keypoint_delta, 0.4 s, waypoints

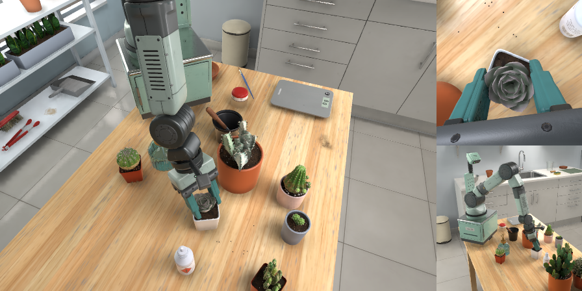R -24 572 313, 27 92 -28, -78 4 -63, 49. Camera 664, 1 75 66, 100 -1 0

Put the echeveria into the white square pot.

R500501500510500508489501492
